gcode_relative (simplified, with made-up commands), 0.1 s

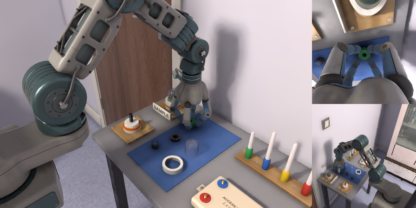R 619 -69 25, 0 0 -100, 52 -86 0, 31, tips 0 -24 157, 26 0 158, 0 26 157, -24 0 157. Camera 75 -551 591, 52 64 -56, 75 -66 -4

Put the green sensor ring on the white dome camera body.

G91 G1 X-8.6 Y6.2 Z15.5 A0.2 B-0.1 C3.8 S16.3
M100 (index) 0.4 0.0 1.0
